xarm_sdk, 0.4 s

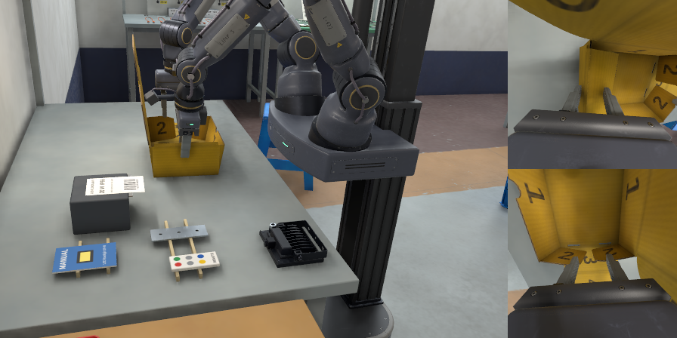R 453 -128 95, 1 -1 -100, 100 -1 1, 52. L 461 93 76, 4 -27 -96, -5 -96 26, 41. Base. Camera 622 1190 523, -28 -87 -41, -96 28 6
right.set_servo_cartesian([452.7, -128.2, 94.6, 179.2, 0.4, 89.4])
right.set_gripper_position(404)
left.set_servo_cartesian([460.7, 92.8, 76.0, 164.7, -3.2, -2.3])
left.set_gripper_position(319)
base.move(0.0, 0.0, 0.0)

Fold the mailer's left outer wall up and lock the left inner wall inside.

right.set_servo_cartesian([453.2, -128.5, 85.3, 180.2, 0.0, 89.4])
right.set_gripper_position(418)
left.set_servo_cartesian([454.8, 94.9, 78.9, 154.0, 0.0, -2.8])
left.set_gripper_position(467)
base.move(-0.1, 0.0, 0.0)
